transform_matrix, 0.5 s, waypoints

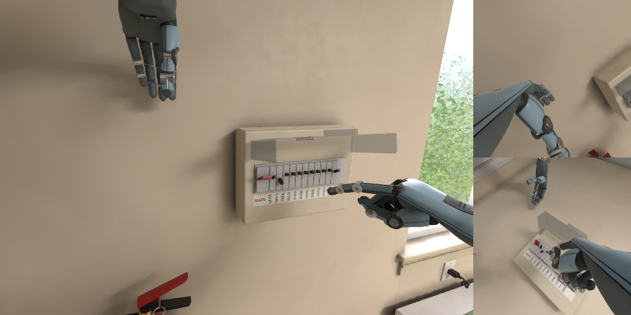R 393 -373 1435, 59 19 -78, 71 33 62, 0, tips 34 119 85, 32 166 127, 6 62 69, -9 58 63, -21 57 57. L 522 -29 1671, 0 0 -100, -100 0 0, 108, tips 16 -23 126, 25 -155 127, 7 -155 127, -11 -156 122, -28 -156 103. Camera 101 -27 1645, 93 -28 -23, -29 -96 0
right matrix: -0.375 0.711 0.595 0.393 0.925 0.330 0.188 -0.373 -0.063 0.620 -0.782 1.435; gripper: 0.000; thumb: 0.034 0.119 0.085; index: 0.032 0.166 0.127; middle: 0.006 0.062 0.069; ring: -0.009 0.058 0.063; little: -0.021 0.057 0.057
left matrix: 0.001 -1.000 -0.001 0.522 -1.000 -0.001 0.000 -0.029 0.000 0.001 -1.000 1.671; gripper: 0.108; thumb: 0.016 -0.023 0.126; index: 0.025 -0.155 0.127; middle: 0.007 -0.155 0.127; ring: -0.011 -0.156 0.122; little: -0.028 -0.156 0.103

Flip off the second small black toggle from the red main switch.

right matrix: -0.390 0.711 0.585 0.384 0.919 0.341 0.198 -0.380 -0.058 0.615 -0.786 1.435; thumb: 0.034 0.119 0.086; index: 0.032 0.167 0.127
left matrix: 0.002 -1.000 -0.001 0.522 -1.000 -0.002 0.000 -0.029 0.000 0.001 -1.000 1.670
